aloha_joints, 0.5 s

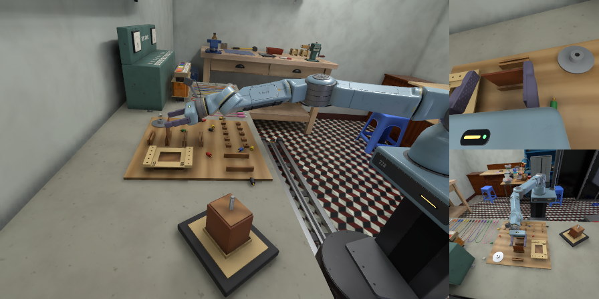R joints 37 92 80 50 46 -16 60, 912 -168 89, 95 3 -30, 3 -100 0, 72. Torso joints 505. Base. Camera 811 526 377, -11 -85 -51, -99 7 9
[0.638, 1.607, 1.390, 0.876, 0.801, -0.277, 1.047, 1.00, 0.505, 0.000, 0.000, 0.000]

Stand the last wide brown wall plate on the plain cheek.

[0.638, 1.607, 1.390, 0.876, 0.802, -0.277, 1.047, 0.77, 0.505, 0.000, 0.000, 0.000]
